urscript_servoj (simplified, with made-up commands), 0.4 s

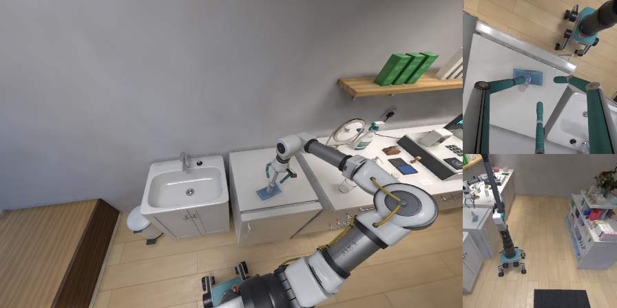R joints -7 135 1 101 -47 73 115, 452 -384 1106, 1 0 -100, 27 96 0, 69, tips 0 -41 199, 35 21 199, -35 20 199. Torso joints 331. Base. Head -17 49. Camera 94 -33 1854, 63 -19 -75, -30 -95 0
servoj([-0.1149, 2.3578, 0.0117, 1.7675, -0.8240, 1.2687, 1.9991])
rq_move(154)
set_thumb([0.000, -0.041, 0.199])
set_index([0.035, 0.021, 0.199])
set_middle([-0.035, 0.020, 0.199])
set_torso([0.331])
set_base([0.000, 0.000, 0.0000])
set_head([-0.3014, 0.8491])

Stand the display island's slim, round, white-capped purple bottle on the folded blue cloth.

servoj([-0.0984, 2.3634, 0.0140, 1.7771, -0.8130, 1.2842, 2.0050])
set_thumb([0.000, -0.042, 0.199])
set_index([0.035, 0.020, 0.200])
set_base([0.000, 0.000, -0.0002])
